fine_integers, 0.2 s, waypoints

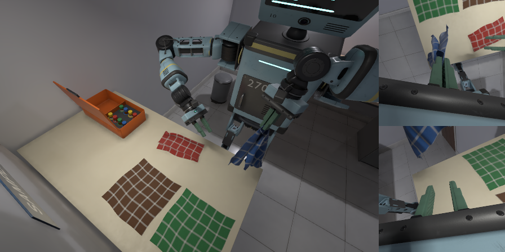R 365 -154 225, 20 83 -52, 97 -24 -1, 30. L 392 52 431, 20 -11 -97, -46 -89 0, 3. Base. Camera 855 31 831, -58 -33 -74, -54 84 6
36506,-15431,22451,-18213,-14125,-10137,3021,39239,5162,43053,29794,-7294,3409,261,0,0,0

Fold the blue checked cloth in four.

35334,-16007,23619,-17060,-13368,-11194,3021,38760,5153,44301,29484,-8025,3852,50,-4,-2,-1
